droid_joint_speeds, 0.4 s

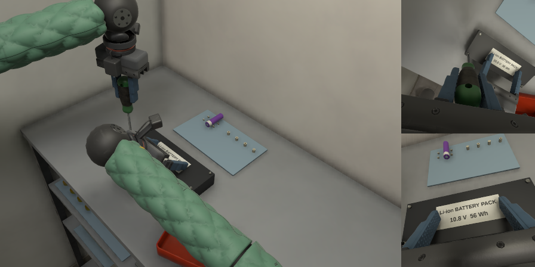R joints 38 20 -58 97 -8 -99 85, 826 -86 56, 61 -44 -65, -59 -81 0, 100. L joints 67 21 -68 82 66 -100 37, 874 22 193, 0 0 -100, -31 -95 0, 32. Torso joints 843. Base. Camera 208 -237 698, 74 8 -67, 14 -99 4

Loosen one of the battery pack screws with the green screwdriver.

[0.00, 0.00, 0.00, 0.00, 0.00, 0.00, 0.00, 0.09, -0.17, -0.07, 0.27, 0.00, -0.20, -0.16, 2.02, 1.00, 0.003, 0.000, 0.000, 0.000]
